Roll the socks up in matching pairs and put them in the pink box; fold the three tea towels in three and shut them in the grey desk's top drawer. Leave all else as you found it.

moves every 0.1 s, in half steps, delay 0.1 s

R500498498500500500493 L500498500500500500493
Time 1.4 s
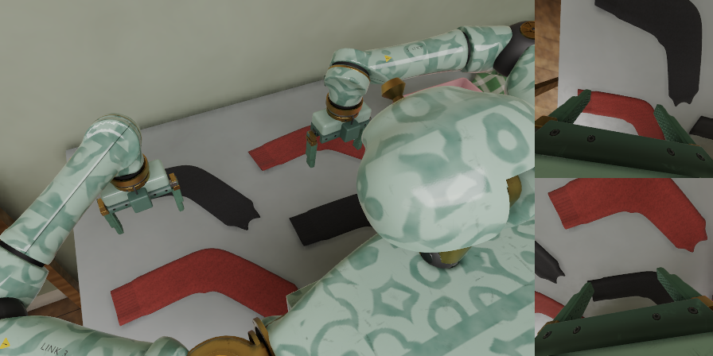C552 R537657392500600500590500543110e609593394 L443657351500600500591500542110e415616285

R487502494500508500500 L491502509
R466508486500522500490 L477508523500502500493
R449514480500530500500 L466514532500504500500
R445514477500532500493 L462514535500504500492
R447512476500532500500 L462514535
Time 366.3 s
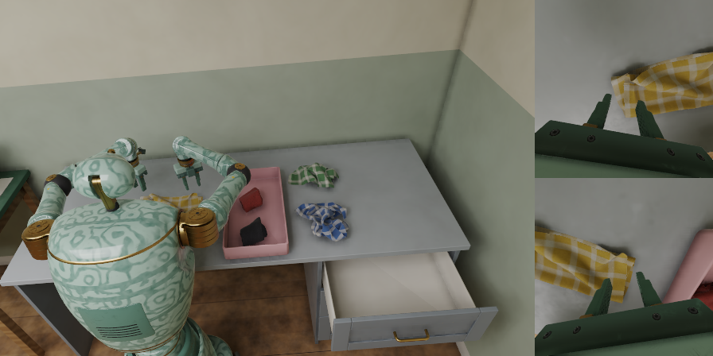C541 R398772557500600495589502546043e457726518 L339772558500600495585498448043e286723512

R496510506497512499500 L504510507496486502500
R495520512495524498500 L508520512495472503500
R492524515494532496500 L513526513495464503500
R492524515494534496497 L513526513495462503500
R491524513496534496500 L512524514495462503500
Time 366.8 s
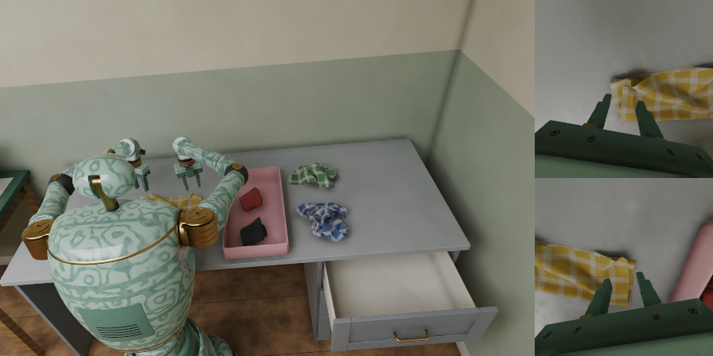C541 R397775559500600492594502533043e454726519 L341775561499600492593498463043e290724513

R492526515496534497500 L513524516496462504500
R492526515495532498500 L513524516496462504500
R491524513495530498500 L513524513495466503500
R493514508497520499500 L508514507496478502500
hold
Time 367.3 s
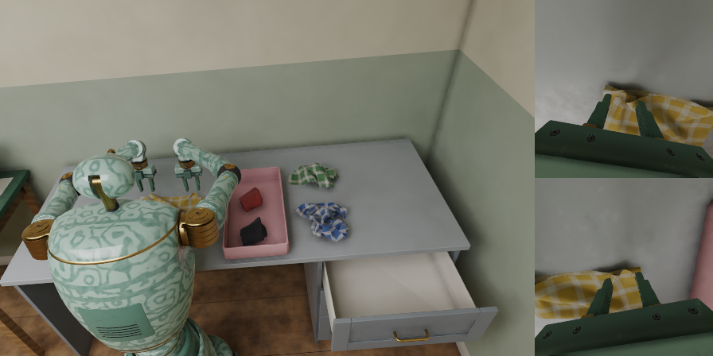C541 R394783563500599485600500502040e446728520 L344782565500599485600500498043e301725515

hold
R502498499502500499500 L499498498502500499500
L500500500
hold
hold
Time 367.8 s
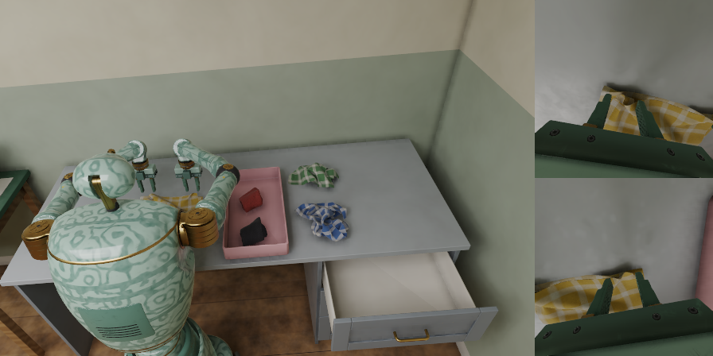C541 R394783563500599486600500500040e446728520 L344783565500599486600500500043e300725515

R501508497 L498510496
R501520497 L497522495
R501528497e498524496 L497528495
R501524497500500500490e497522495 L498524496501500502490
R499514498 L500516496
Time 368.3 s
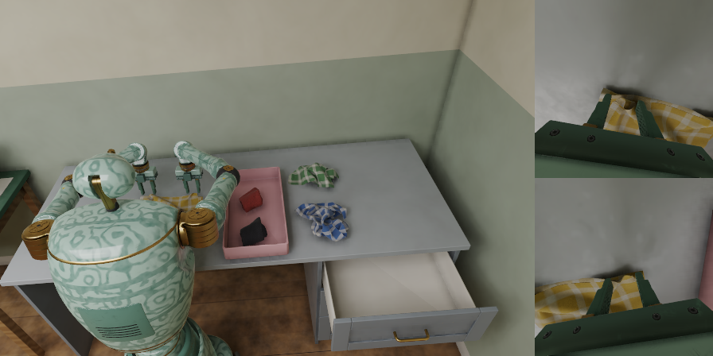C541 R394786563500599486600500500040e446730520 L344786565500599486600500500043e300727515

R498504496500500500490 L501504497502500499487
L502500499
R497500499500500500490 L500498500500500500489
L502498499
R497498499500500500495 L502498499500500500494
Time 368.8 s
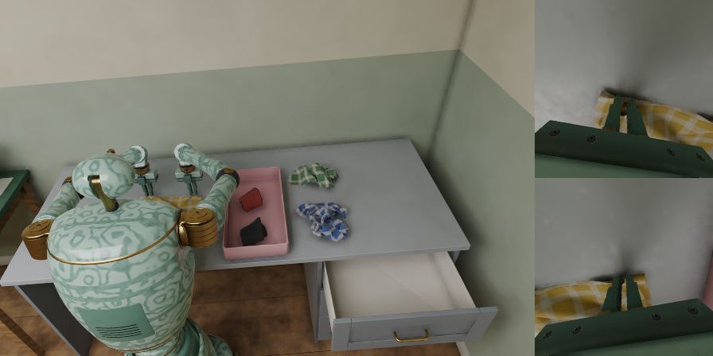C541 R394788563500599486600500500010e446732519 L344789564500599486600500500012e300728514

R497498499500500500495 L502498499500500500494
R497498499
hold
hold
R499498498
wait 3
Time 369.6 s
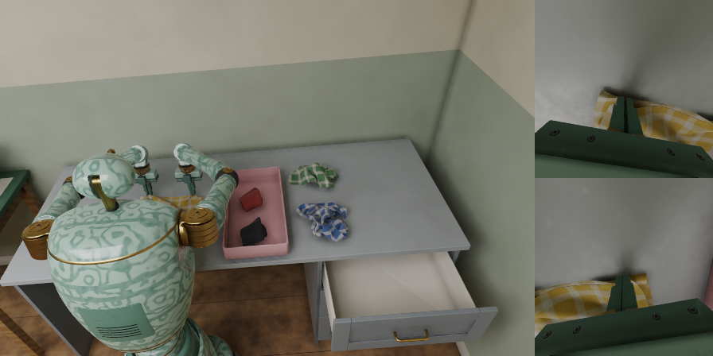C541 R394788563500599486600500500000e445732519 L344788564500599486600500500003e300728515

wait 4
R499490498500500500510
R501484497500500500540
R504482496502500499533
R507486492
R505490493500500500500
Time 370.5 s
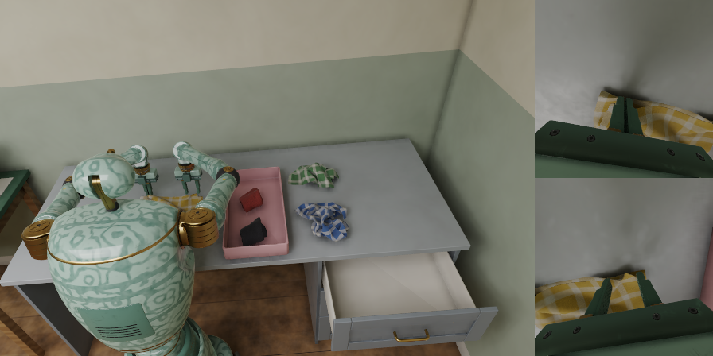C541 R394785562500599486600500500043e447730519 L344788564500599486600500500003e300728515

hold
hold
hold
L497480495
L494460492
L491448491
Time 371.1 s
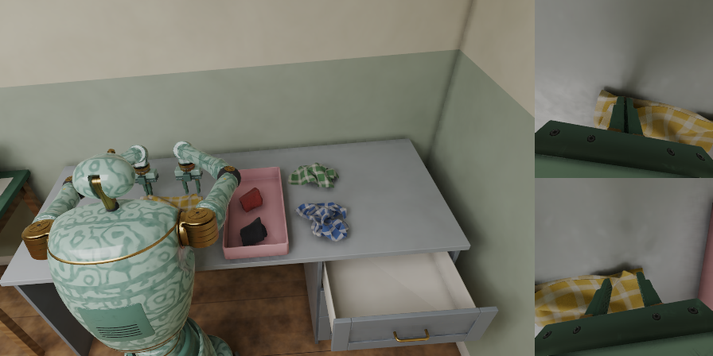C541 R394785562500599486600500500043e447730519 L344786564500599486600500500003e298726515

L493448486500498500500
L495438471504498500500
L495428455511500499500
L495420446513500500500
L498422443513500500500
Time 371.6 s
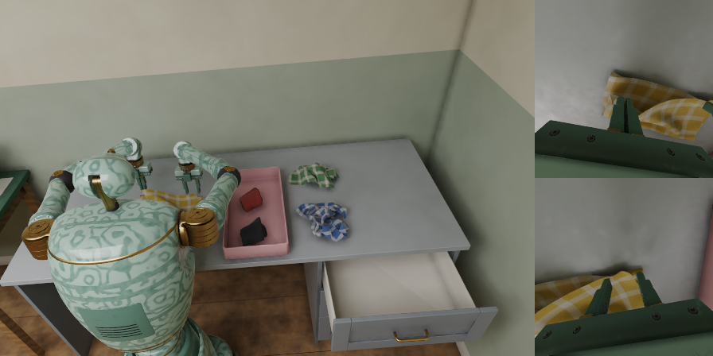C541 R394785562500599486600500500043e447730519 L342772558500600491600500500003e290719513

L504434437518500500500
L510448430520500499500
L512456427522500500500e464472482
L513460428522500500500
L516472438521500501500
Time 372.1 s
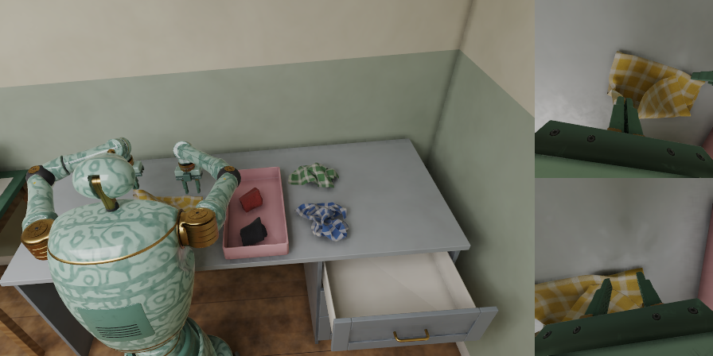C541 R394785562500599486600500500043e447730519 L344756540500599511600500500003e276707508

L514484448516500501500
L514492453515500499500
L512492458515500499500
L508496471
hold
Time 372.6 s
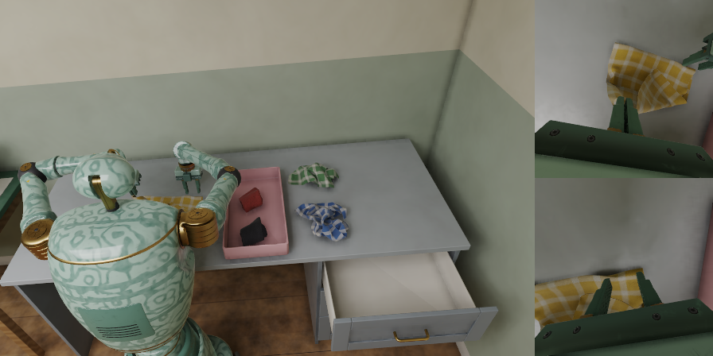C541 R394785562500599486600500500043e447730519 L347752528500597525600500501003e275703506

hold
hold
L502498499
hold
hold
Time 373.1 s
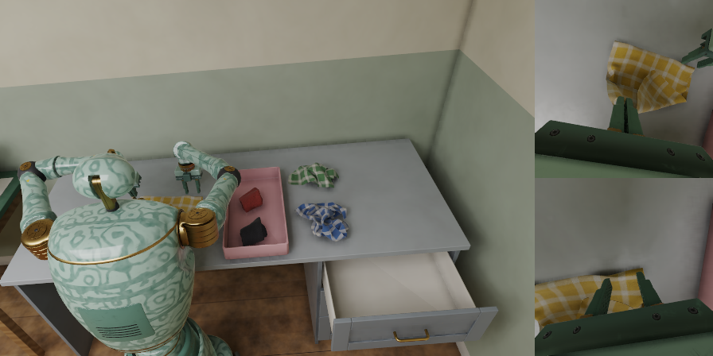C541 R394785562500599486600500500043e447730519 L347752527500597526600500500003e275702507

hold
L496522479
L494546461500502500500
L492558453e490540498
L491554455501502502540e493540499
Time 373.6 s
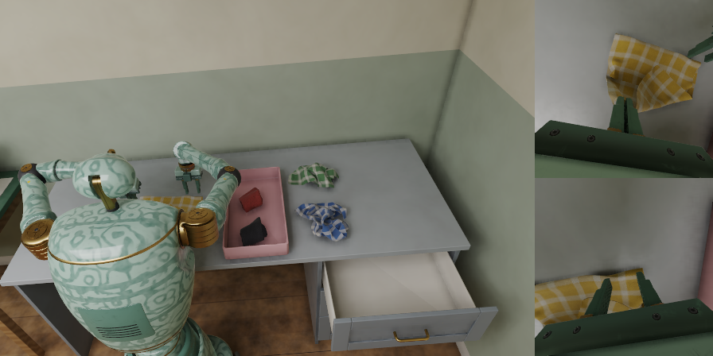C541 R394785562500599486600500500043e447730519 L346760521500597526600500500003e274707506

L495534467501500502540
L498510483498500501540
L496486518490500498500
L490470552481500498500
L486462570478500500500
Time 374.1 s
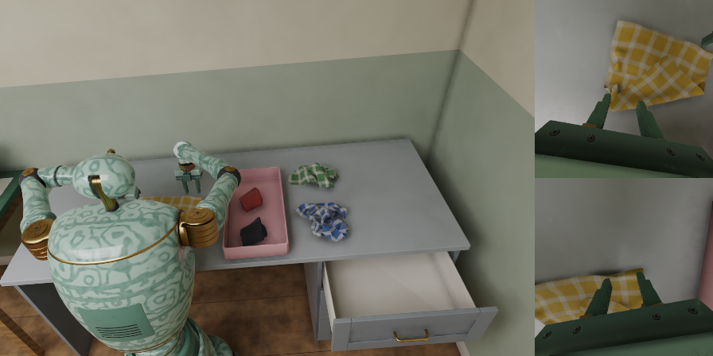C541 R394785562500599486600500500043e447730519 L344762522500598520600500500045e272709506

L487468572476500501500
R504496494496502500500 L487500576473500500500
R508492489492506502500 L488530584470500499500
R511492486491508500500 L488550587470500499500e547546526
R511492486491506500500 L488552587471500501500e559544529
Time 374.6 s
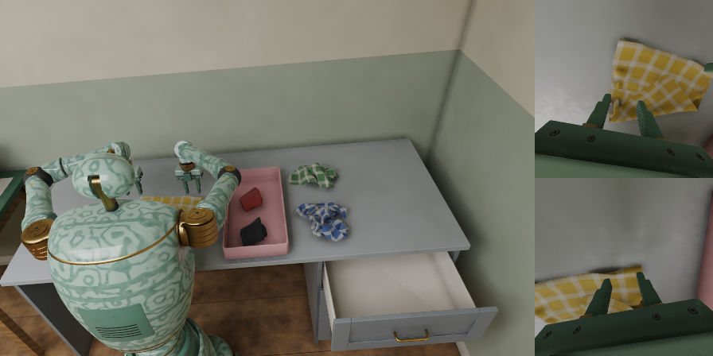C541 R396784560499598482600500497043e448729519 L341763543500600494600500499045e279712509

R510492484489506501500 L488552587471500501500
R509492487489506501500 L489552581474500502500
R506504490494504501500 L494560555485500501500
R502516495 L497568526
R500522496 L497572513
